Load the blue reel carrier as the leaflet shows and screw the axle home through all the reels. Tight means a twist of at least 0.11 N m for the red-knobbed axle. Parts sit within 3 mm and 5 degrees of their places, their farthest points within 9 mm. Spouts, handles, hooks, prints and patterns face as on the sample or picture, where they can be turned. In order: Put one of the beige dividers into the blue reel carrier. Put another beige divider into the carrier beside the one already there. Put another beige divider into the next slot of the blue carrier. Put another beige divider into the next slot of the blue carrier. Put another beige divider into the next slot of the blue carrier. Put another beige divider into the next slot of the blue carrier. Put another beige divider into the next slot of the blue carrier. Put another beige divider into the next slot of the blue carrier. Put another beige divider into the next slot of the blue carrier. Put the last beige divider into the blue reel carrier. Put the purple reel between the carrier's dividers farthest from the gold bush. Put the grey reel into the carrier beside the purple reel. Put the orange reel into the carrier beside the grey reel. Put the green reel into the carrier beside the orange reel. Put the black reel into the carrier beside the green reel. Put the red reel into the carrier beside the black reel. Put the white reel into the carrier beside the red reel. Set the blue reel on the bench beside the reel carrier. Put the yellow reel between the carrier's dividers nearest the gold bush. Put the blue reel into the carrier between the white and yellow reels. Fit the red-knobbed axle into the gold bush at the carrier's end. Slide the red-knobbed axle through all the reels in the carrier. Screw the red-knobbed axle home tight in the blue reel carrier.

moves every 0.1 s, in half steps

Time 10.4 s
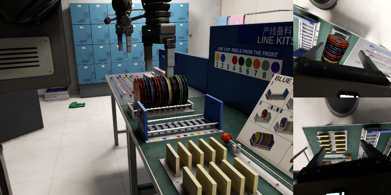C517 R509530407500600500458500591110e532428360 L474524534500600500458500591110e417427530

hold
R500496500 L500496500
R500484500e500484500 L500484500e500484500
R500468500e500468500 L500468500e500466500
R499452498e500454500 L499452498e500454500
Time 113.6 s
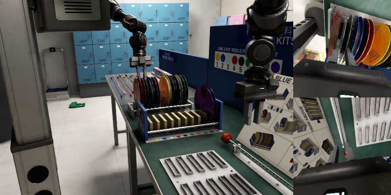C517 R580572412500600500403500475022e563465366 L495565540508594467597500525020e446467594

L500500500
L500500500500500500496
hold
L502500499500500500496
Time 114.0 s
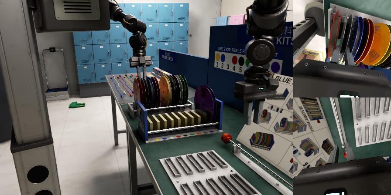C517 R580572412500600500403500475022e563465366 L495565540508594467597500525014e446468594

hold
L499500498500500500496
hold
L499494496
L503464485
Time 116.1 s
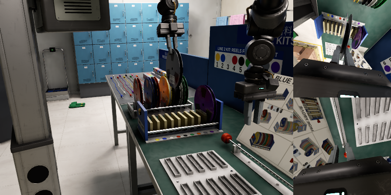C517 R580572412500600500403500475022e563465367 L532527499508594467597501525014e486444565

L596550443e564530405
L592560447
L581568453
L556578470
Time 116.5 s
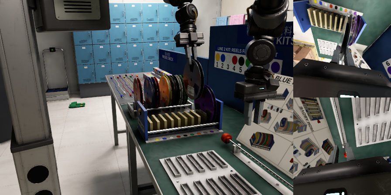C517 R580572412500600500403500475022e563465367 L551539488508594466597501525014e497452546

L532574485
L511550498
L503520503
hold
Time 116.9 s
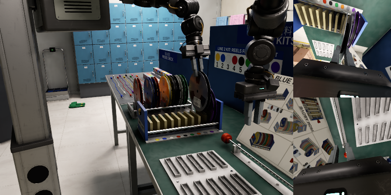C517 R580572412500600500403500475022e563465367 L555549486508594467597500525014e500460539

hold
hold
L498524501
L498548501
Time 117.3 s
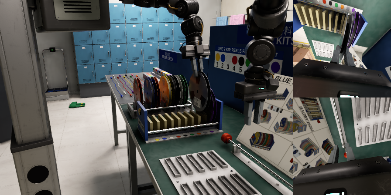C517 R580572412500600500403500475022e563465367 L555550486509594467597500525014e500460539

L497566500
L498564501
L498552501
L498536501
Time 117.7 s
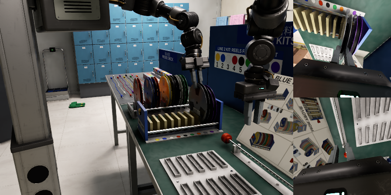C517 R580572412500600500403500475022e563465367 L555562486508594467597500525014e500469536

L500518500
hold
hold
hold
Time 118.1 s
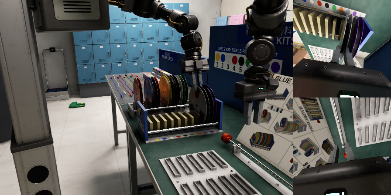C517 R580572412500600500403501475022e563465367 L555565486509594467597500525014e500471536

L498502501500500500510
L498502501500500500506
hold
L500500500
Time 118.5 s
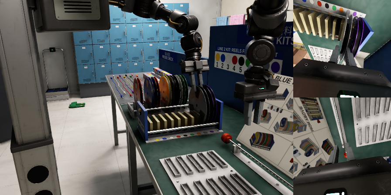C517 R580572412500600500403500475022e563465367 L555565486509594467597500525020e499471536

L498496504
L491480529
L480462560e482462565
L463456585
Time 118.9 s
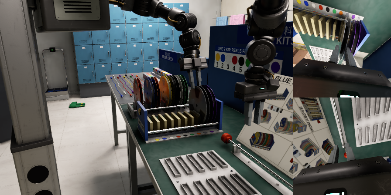C517 R580572412500600500403500475022e563465367 L553562491509594467597500525020e498468542

L449460594
L436468597
L428478591
L421488586e437478592
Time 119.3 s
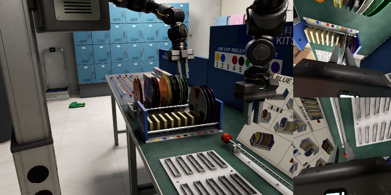C517 R580572412500600500403500475022e563465366 L541555510509594467597499525020e487462562

L417494585
L416496583
L414498585
L416498586
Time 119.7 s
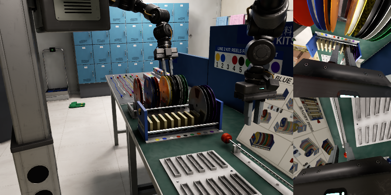C517 R580572412500600500403500475022e563465366 L524554527509594467597499525020e472459579

L419500583e419486562
L432506574
L447510561
L470510536501500502500
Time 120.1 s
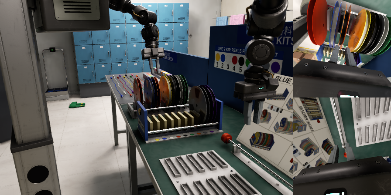C517 R580572412500600500403500475022e563465367 L510555542509594467597500525020e457457590

L491504513
hold
hold
hold
